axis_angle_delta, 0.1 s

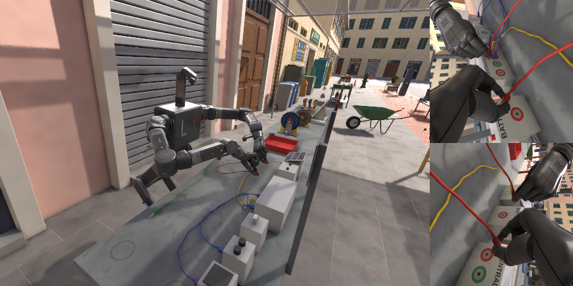R 579 -57 113, 66 2 -75, -2 100 0, 1, tips 16 36 124, 16 59 126, 6 45 63, -10 43 55, -22 42 51. L 577 103 114, 66 1 -75, -2 100 0, 2, tips 15 -36 124, 16 -59 126, 6 -45 62, -10 -43 56, -22 -42 51. Base. Camera 875 -988 653, -47 80 -38, 85 53 5

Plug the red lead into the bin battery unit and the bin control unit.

right position: -0.2 0.0 0.1; rotation: -0.41 -0.84 -0.36 0.1; gripper: 0.0; thumb: 0.1 1.0 -0.3; index: 0.1 -1.0 -0.3; middle: 0.0 0.0 0.1; ring: 0.0 0.0 0.0; little: 0.0 0.0 0.0
left position: -0.2 0.0 0.1; rotation: -0.45 -0.71 -0.54 0.1; gripper: 0.0; thumb: 0.1 -1.0 -0.3; index: 0.1 0.9 -0.3; middle: 0.0 0.0 0.0; ring: 0.0 0.0 0.0; little: 0.1 0.1 0.1
base: 0.4 -0.1 0.0
